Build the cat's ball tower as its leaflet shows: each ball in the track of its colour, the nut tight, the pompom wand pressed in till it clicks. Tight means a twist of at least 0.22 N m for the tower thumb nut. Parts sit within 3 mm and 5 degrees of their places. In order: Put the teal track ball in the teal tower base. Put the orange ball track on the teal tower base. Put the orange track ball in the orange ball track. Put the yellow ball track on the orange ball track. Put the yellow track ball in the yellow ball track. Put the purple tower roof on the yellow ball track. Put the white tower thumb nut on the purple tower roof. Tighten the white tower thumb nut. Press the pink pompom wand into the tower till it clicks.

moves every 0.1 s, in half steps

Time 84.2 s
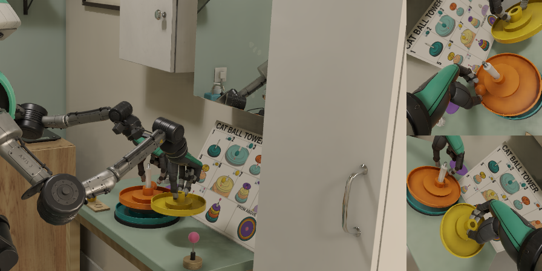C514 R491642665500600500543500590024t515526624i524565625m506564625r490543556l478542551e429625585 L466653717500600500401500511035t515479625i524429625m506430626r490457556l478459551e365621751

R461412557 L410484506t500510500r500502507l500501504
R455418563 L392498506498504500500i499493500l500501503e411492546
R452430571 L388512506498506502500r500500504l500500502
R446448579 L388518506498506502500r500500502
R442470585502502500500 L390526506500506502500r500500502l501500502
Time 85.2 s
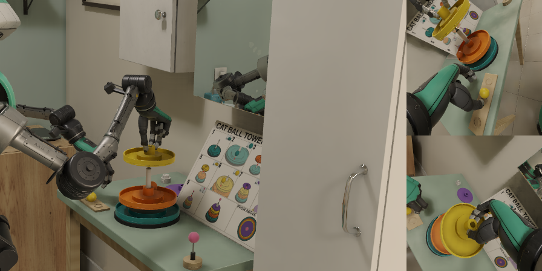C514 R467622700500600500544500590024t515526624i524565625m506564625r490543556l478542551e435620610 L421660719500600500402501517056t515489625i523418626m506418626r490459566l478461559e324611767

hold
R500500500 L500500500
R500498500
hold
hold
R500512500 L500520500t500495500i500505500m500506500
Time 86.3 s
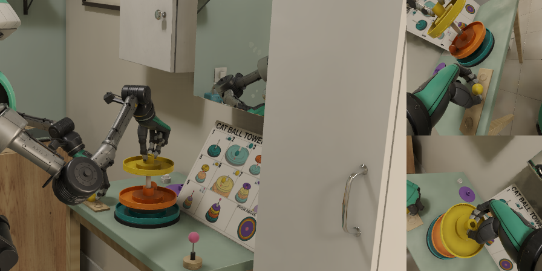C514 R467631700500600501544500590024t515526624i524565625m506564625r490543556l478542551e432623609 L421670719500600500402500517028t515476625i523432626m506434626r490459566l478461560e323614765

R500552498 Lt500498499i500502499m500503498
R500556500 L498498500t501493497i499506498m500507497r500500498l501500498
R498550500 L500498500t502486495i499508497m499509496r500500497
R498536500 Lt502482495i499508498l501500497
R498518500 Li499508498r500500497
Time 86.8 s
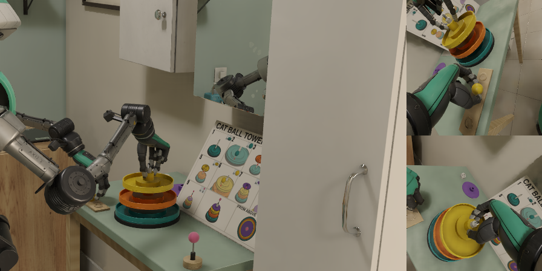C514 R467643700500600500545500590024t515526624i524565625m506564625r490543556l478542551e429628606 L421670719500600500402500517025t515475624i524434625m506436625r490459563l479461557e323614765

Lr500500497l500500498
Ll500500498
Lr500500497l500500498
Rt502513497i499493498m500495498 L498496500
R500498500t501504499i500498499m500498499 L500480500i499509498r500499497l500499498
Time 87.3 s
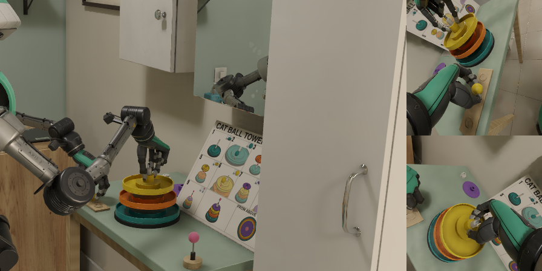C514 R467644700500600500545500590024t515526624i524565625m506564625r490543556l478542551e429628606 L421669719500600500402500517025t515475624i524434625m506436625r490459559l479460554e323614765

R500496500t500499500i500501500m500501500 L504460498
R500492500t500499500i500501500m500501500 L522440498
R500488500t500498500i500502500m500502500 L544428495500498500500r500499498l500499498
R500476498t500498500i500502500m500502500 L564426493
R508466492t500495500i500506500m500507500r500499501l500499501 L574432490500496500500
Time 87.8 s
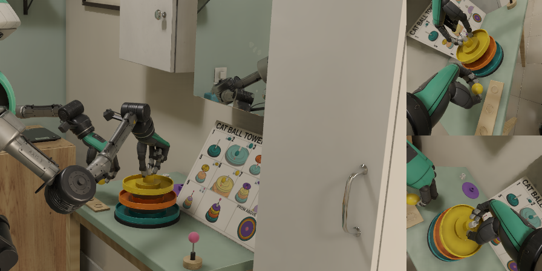C514 R467641700500600501544500590030t515523624i524568625m506567625r490543556l478542551e429627606 L431654718500600499401500516025t515475624i524434625m506436625r490458556l478459551e331616765

R531466471t500490500i500511500m500512500r500499502 L580436490500496500500
R557476449i500512500m500512500r500498506l501498505 L584440488502496500500
R575492432m500508500r500499504l501499504 L588446488502496500500
R580502428500498500500r500499506l501499506 L592456488502496500500
R582510424r500499505 L594472488500496500500
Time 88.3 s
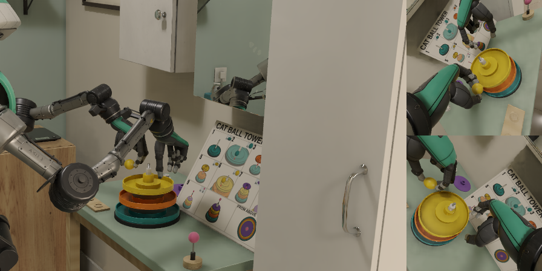C514 R483637686500600500544500590053t515513624i524581625m506581625r490541563l478539557e433624599 L453641715499600500401499513025t515475624i524434625m506436625r490458556l478459551e356619758

R580510422l501499504 L592486488500496498500e581488466
R572512416l500500502 L576498490
R560512411r500500501 L554502495
R544512403 L528504497
R528510395498498500500
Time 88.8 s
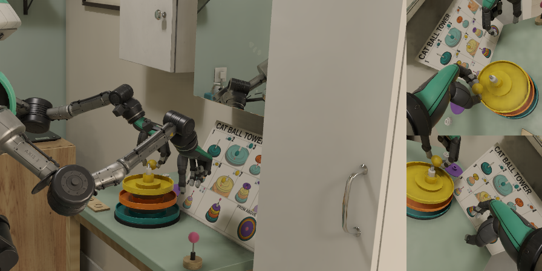C514 R498640663500600501544500590053t515513624i524581625m506581625r490540566l478539560e433621588 L467640714500600500401500512025t515475624i524434625m506436625r490458556l478459551e370617751

R514510392498498500500l501500500 L500500500
R506510390
R502512390
R502512390
R506514392
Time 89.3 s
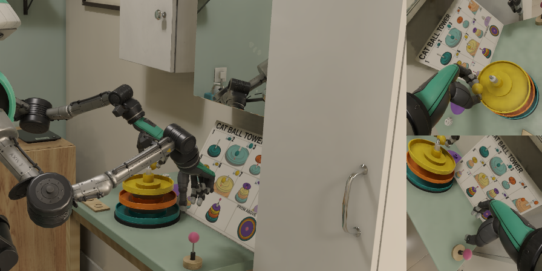C514 R500643635500600500543500590053t515513624i524581625m506581625r490540566l479539560e426621570 L467640714500600500401500511025t515475624i524434625m506436625r490458556l478459551e370617751

R512516398
R516518420
R517516446
R511510472
R506504488
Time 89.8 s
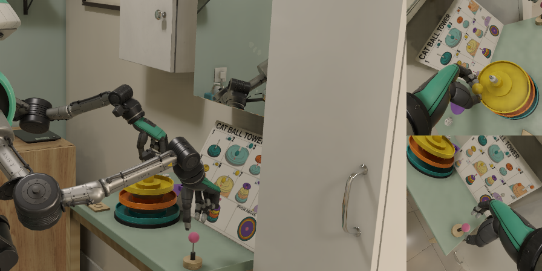C514 R503647619500600500543500590053t515513624i524581625m506581625r490540566l479539560e422619562 L467640714500600500401500511025t515475624i524434625m506436625r490458556l478459551e370617751

hold
hold
hold
L500512502
L500524504
L500532504
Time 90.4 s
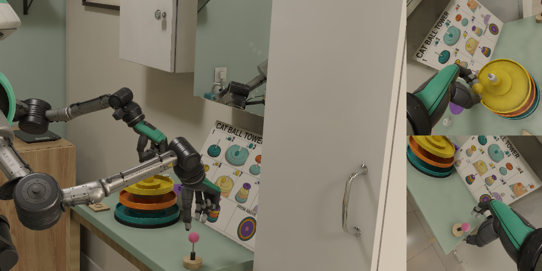C514 R503647619500600500543500590053t515513624i524581625m506581625r490540566l479539560e422619562 L467643714500600500401500512025t515475624i524434625m506436625r490458556l478459551e369618751

L500530502t501484496i498510497m501507498r499499500
L500526500
L500518500
hold
hold
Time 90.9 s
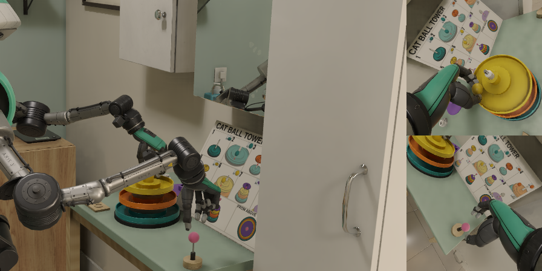C514 R503647619500600500543500590053t515513624i524581625m506581625r490540566l479539560e422619562 L468648714500600500401500512025t515475624i523434625m507436625r490457556l478459551e368620751

hold
Lt500491498i499505499m500503499
L500496500t500501500i500501500m500501500
L500494500i500499500m500499500
L500488500t500501500i500498500m500498500
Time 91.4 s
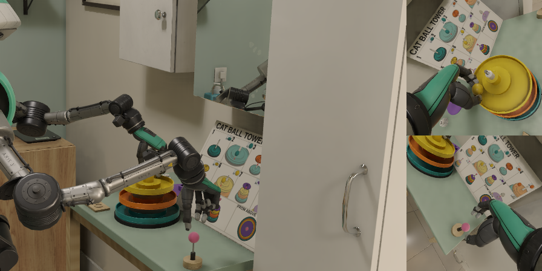C514 R503647619500600500543500590053t515513624i524581625m506581625r490540566l479539560e422619562 L468648714500600500401500511028t514477624i523433625m507435626r490457556l478459551e368619751

L498476500t500501500i500497500m500497500
L502466506t500502500i500497500m500497500
L515476534500496500500t500508500i500492500m500489500r500501502l500500502
L527496563500490500500t500513500i500487500m500485500r500502506l500501503
L536520583500484500500t501512500i500487500m500485500r500501505l501502506
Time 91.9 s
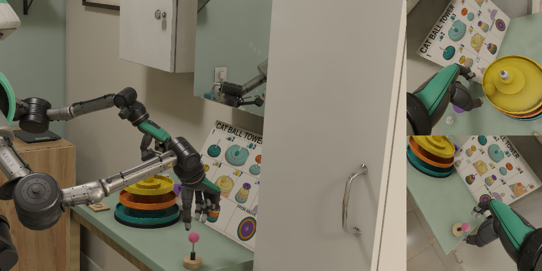C514 R503647619500600500543500590053t515513624i524581625m506581625r490540566l479539560e422619562 L471644723500600500400500507050t514487624i523422626m507421626r490459560l478459553e370617752

L540536589500482500500t501507500
L540546587500480500500r500500502l500500503
L540548587500478500500r500500502l500500502
L540546587500476498500m499500500r500500502
L540544591502476498500r500500502
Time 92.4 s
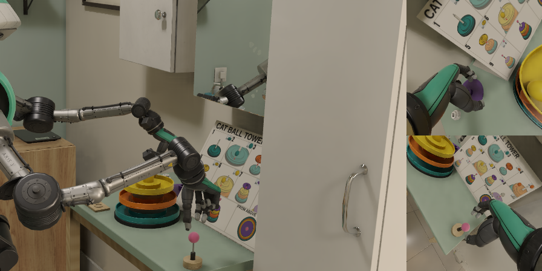C514 R503647619500600500543500590053t515513624i524581625m506581625r490540566l479539560e422619562 L482655745499600499401499488060t515491624i523416625m506416626r490459564l478461558e373616750

R500500500500498500500 L540542589502480498500l501500501
L538540585502484498500r500500501
L532532569502490498500r500501501
L521522550l500500501
L513510528r500501501
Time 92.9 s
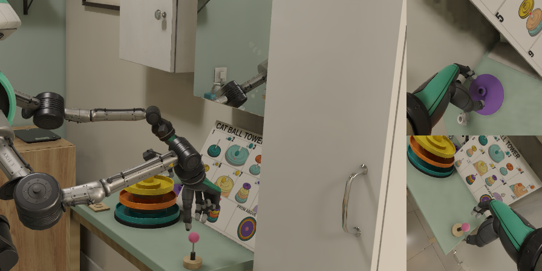C514 R503647619500600500542500591053t515513624i524581625m506581625r490540566l479539560e422619562 L489664762500600500402500479060t515491624i523416625m506416626r490460565l479461559e382611744

hold
L502498504
L500500500500498500500
hold
hold
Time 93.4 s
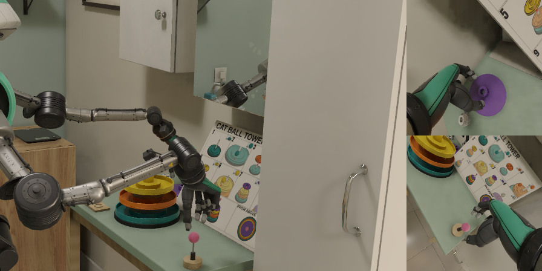C514 R503647619500600500542500591053t515513624i524581625m506581625r490540566l479539560e422619562 L490664763500600500402500478060t515491624i523416625m506416626r490460566l479461560e383610744

hold
hold
L500520500t500494500i500505500m500506500
L500540498t500488500i500511500m500512500
L500550498t500488500i500512500m500512500
L500540500t500489500i500512500m500513500
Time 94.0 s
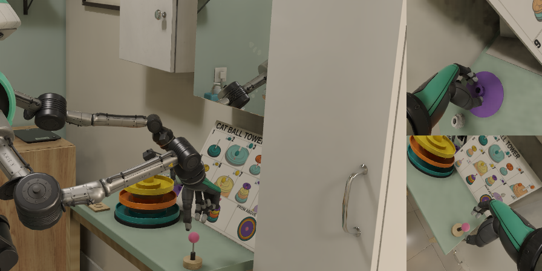C514 R503647619500600500542500591053t515513624i524581625m506581625r490540566l479539560e422619562 L490671763500600500402500478038t515480624i524427626m506427626r490460566l479461560e384611741

L500526500t500490500i500512500m500511500
Lt500491500i500505500m500506499
Lt500501500i500505500m500504499
Lt500496499i500503499l500500499
Lt501489497i499506498m500507498r500500497l500500497
Lt502482495i499507497m500508497l501500497
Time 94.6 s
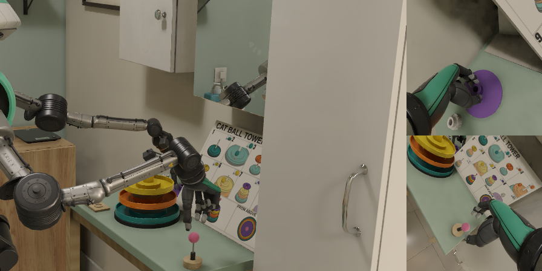C514 R503647619500600500542500591053t515513624i524581625m506581625r490540566l479539560e422619562 L490674763500600500402500478026t515476624i524435625m506435626r490460565l478461559e385611740

Lr500500497
Lt501482496i499509498m500509497r500500497l501499498
Lt501483496l501499498
Lr500500497l500500498
Lr500500497l500500498
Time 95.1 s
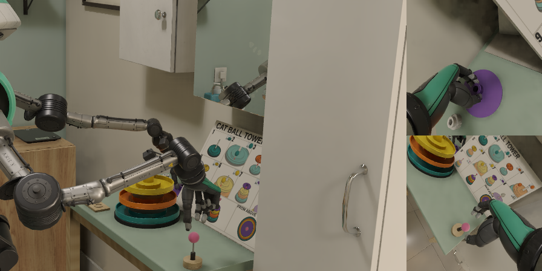C514 R503647619500600500542500591053t515513624i524581625m506581625r490540566l479539560e422619562 L490674763500600500402500478024t516474624i524435626m506436626r490460561l479460555e385611740

L500498500
Lr500499497l500499498
hold
hold
L500480498t501483495r500499499l500499498
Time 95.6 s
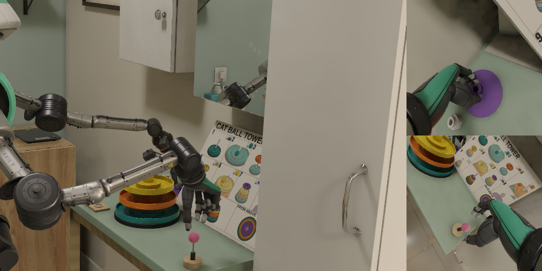C514 R503647619500600500542500591053t515513624i524581625m506581625r490540566l479539560e422619562 L490673763500600500402500478024t516474624i524435626m506436626r490459557l478459552e385611740

L498456498500502500500
L498426500500504500500
L498408498500506500500r500498499e489478530
L496398488500510500500e487474532
L489398474500512500500
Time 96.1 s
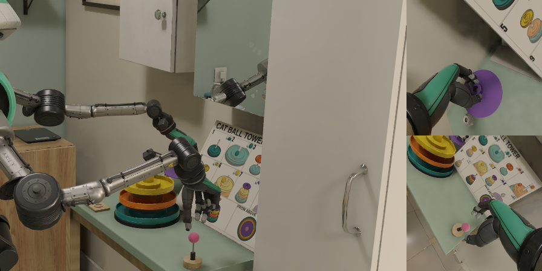C514 R503647619500600500542500591053t515513624i524581625m506581625r490540566l479539560e422619562 L489655762500600500402500482024t516474624i524435626m506436626r490457556l478458551e382608746

L483406456500512500500
L477414441500514500500
L472428427498514502500
L468438419498514502500
L468448411498514502500
